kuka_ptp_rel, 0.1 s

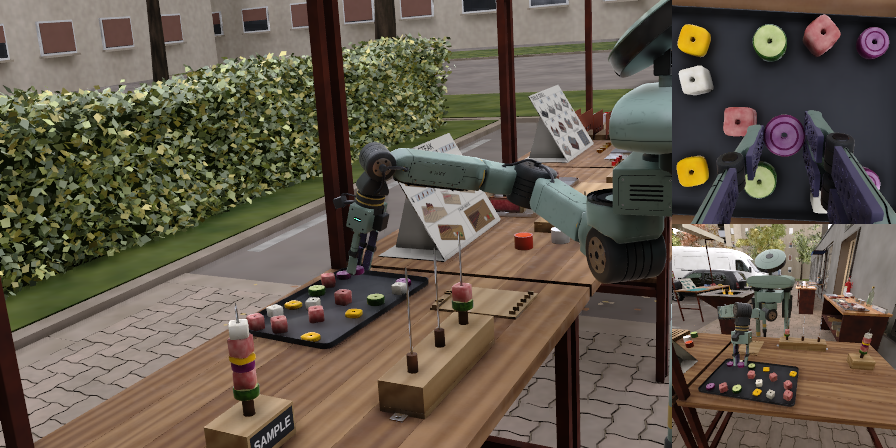R joints 50 99 -75 95 -93 93 46, 812 -20 905, 30 -1 -96, -1 -100 0, 34. Torso joints 563. Base. Camera -79 1475 1437, 52 -82 -24, -86 -51 -9

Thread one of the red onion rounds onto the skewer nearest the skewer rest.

PTP_REL {A1 0.83, A2 0.94, A3 1.79, A4 2.82, A5 1.80, A6 0.97, A7 0.81}
GRIP(0.0)
